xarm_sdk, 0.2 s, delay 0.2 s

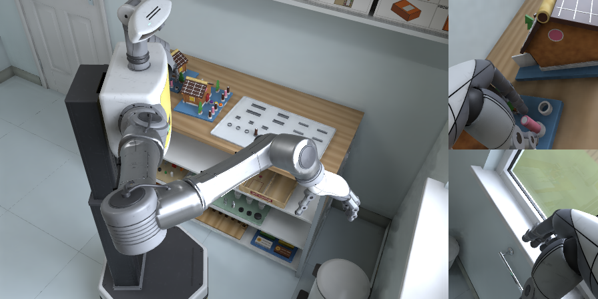R 543 -443 496, 0 0 -100, 100 0 0, 104, tips 9 -10 133, 25 112 135, 7 113 135, -11 113 131. L 66 768 52, 6 1 -100, -97 -25 -6, 17, tips 15 -27 134, 16 -72 136, 7 -48 72, -12 -45 64. Base. Camera 251 -1039 1265, 5 72 -69, 100 -3 4
right.set_servo_cartesian([542.8, -442.9, 495.8, -179.9, -0.1, 90.0])
right.set_gripper_position(850)
right.move_thumb(8.8, -9.9, 133.1)
right.move_index(24.9, 112.3, 134.9)
right.move_middle(6.5, 112.7, 135.3)
right.move_ring(-11.4, 113.1, 131.3)
left.set_servo_cartesian([65.6, 768.0, 51.8, -176.6, -0.3, -75.4])
left.set_gripper_position(136)
left.move_thumb(14.8, -27.5, 134.1)
left.move_index(16.5, -72.3, 135.6)
left.move_middle(6.9, -48.2, 71.6)
left.move_ring(-11.6, -45.3, 63.7)
base.move(0.0, 0.0, 0.0)

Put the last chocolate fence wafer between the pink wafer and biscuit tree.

right.set_servo_cartesian([542.6, -442.8, 495.9, -179.9, 0.0, 90.0])
left.set_servo_cartesian([64.8, 768.1, 57.3, -176.6, -0.3, -75.4])
left.set_gripper_position(146)
left.move_thumb(14.8, -26.5, 134.1)
left.move_index(16.2, -74.2, 135.6)
left.move_middle(6.9, -48.2, 77.1)
left.move_ring(-10.4, -44.0, 70.5)
